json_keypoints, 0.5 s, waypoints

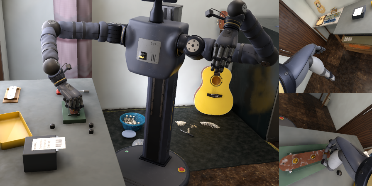R 506 -174 38, 0 0 -100, -3 100 0, 2, tips 18 34 107, 18 57 108, 7 45 62, -10 42 56, -22 42 51. L 374 410 346, 0 0 -100, -100 0 0, 96, tips 15 12 123, 21 -106 124, 4 -106 125, -13 -107 122, -28 -104 102. Camera 1607 669 740, -83 -39 -40, -45 89 6
{"right": {"points": [505.9, -173.7, 158.4, 506.2, -184.7, 38.4, 505.4, -163.1, 38.3], "thumb": [17.7, 33.9, 106.8], "index": [18.4, 56.5, 108.5], "middle": [6.5, 44.7, 62.5], "ring": [-10.1, 42.3, 56.1], "little": [-22.0, 42.0, 50.9]}, "left": {"points": [373.6, 410.0, 466.1, 315.6, 410.0, 346.1, 431.6, 410.0, 346.1], "thumb": [15.0, 12.0, 123.1], "index": [21.1, -105.7, 124.2], "middle": [4.0, -106.2, 125.3], "ring": [-12.6, -106.9, 121.5], "little": [-28.2, -104.4, 102.2]}}

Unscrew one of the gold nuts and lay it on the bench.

{"right": {"points": [503.7, -174.1, 156.3, 513.2, -178.7, 36.3, 495.1, -170.0, 36.2], "thumb": [17.9, 39.9, 103.7], "index": [19.7, 50.1, 105.0], "middle": [6.5, 44.7, 62.4], "ring": [-10.6, 41.8, 56.8], "little": [-21.6, 42.1, 50.7]}, "left": {"points": [374.4, 410.2, 465.7, 316.3, 410.0, 345.8, 432.3, 410.2, 345.7]}}
